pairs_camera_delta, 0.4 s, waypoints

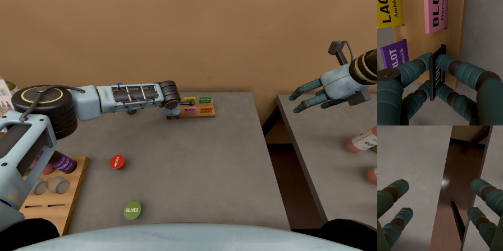R 331 -67 450, -6 27 96, 98 -16 11, 66, tips 19 -41 131, 19 41 131, -19 41 131, -19 -41 131. L -69 -65 751, -2 17 99, 5 98 -17, 0, tips 19 3 128, 19 -12 133, -19 -13 133, -19 2 126. Base. Head 0 57. Camera 1467, 0 -54 -84

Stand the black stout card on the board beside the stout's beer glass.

R: position x=+0 y=+0 z=+0 rotation rx=+0.0 ry=+0.1 rz=-0.1 grip=+1 thumb thumb_x=+0 thumb_y=+0 thumb_z=+0 index index_x=+0 index_y=+0 index_z=+0 middle middle_x=+0 middle_y=+0 middle_z=+0 ring ring_x=+0 ring_y=+0 ring_z=+0 | L: position x=+0 y=-10 z=-16 rotation rx=-0.1 ry=+0.0 rz=+0.0 thumb thumb_x=+0 thumb_y=-8 thumb_z=-5 index index_x=+0 index_y=+10 index_z=-4 middle middle_x=+0 middle_y=+10 middle_z=-4 ring ring_x=+0 ring_y=-9 ring_z=-6 | base forward=+0 left=+0 turn_left=+0.0 | head pan=+0.1 tilt=+0.0
